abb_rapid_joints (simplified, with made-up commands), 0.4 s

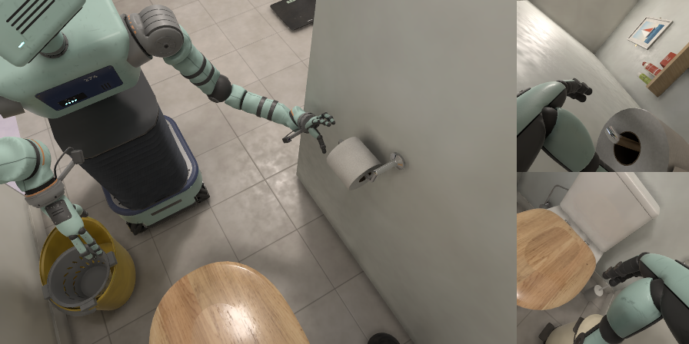R joints 135 67 -92 128 -136 91 -113, 549 -98 358, 0 0 -100, 100 0 0, 81, tips 13 -10 103, 18 89 104, 3 90 105. L joints 21 22 43 74 -35 67 29, 539 539 213, 100 2 2, 2 0 -100, 81, tips 13 30 91, 17 -108 91, 3 -109 92. Torso joints 40. Camera 931 132 1023, -44 20 -88, 48 87 -5
T_ROB_R: MoveAbsJ [135.0,67.4,-92.5,127.7,-136.3,91.4,-113.0], v10, fine, tool0;
T_ROB_R: g_MoveTo 80.6;
T_ROB_R: Set_thumb [12.6,-10.3,103.3];
T_ROB_R: Set_index [17.8,89.0,104.3];
T_ROB_R: Set_middle [3.4,89.6,105.3];
T_ROB_L: MoveAbsJ [21.1,21.5,43.0,74.2,-34.7,66.7,28.8], v10, fine, tool0;
T_ROB_L: g_MoveTo 80.6;
T_ROB_L: Set_thumb [12.6,29.7,91.0];
T_ROB_L: Set_index [17.5,-108.4,91.5];
T_ROB_L: Set_middle [3.4,-109.1,92.5];
Set_torso [40.2];

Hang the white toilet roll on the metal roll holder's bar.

T_ROB_R: MoveAbsJ [134.9,67.3,-92.5,127.6,-136.3,91.3,-113.0], v10, fine, tool0;
T_ROB_L: MoveAbsJ [13.5,16.1,43.2,84.4,-33.5,66.1,29.6], v150, fine, tool0;
T_ROB_L: Set_thumb [12.7,29.1,91.2];
T_ROB_L: Set_index [17.5,-108.2,91.6];
T_ROB_L: Set_middle [3.5,-109.3,92.1];
